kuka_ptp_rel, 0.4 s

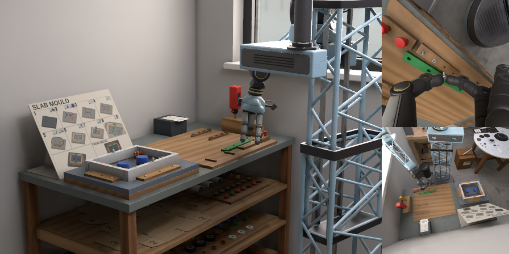R joints 69 80 46 120 -107 38 -85, 532 -176 928, 11 12 -99, -77 64 -1, 3, tips 0 -15 158, 30 117 164, 0 11 161, -30 116 164. Torso joints 826. Base. Camera -1216 1608 1543, 75 -63 -23, -64 -76 -1

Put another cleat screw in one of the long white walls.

PTP_REL {A1 -0.08, A2 -0.41, A3 0.50, A4 1.25, A5 -0.69, A6 0.60, A7 2.03}
GRIP(0.0)
SET_thumb({thumb_x 0.0, thumb_y -0.9, thumb_z -0.1})
SET_index({index_x 0.0, index_y 3.2, index_z -2.0})
SET_ring({ring_x 0.0, ring_y 2.4, ring_z -2.0})
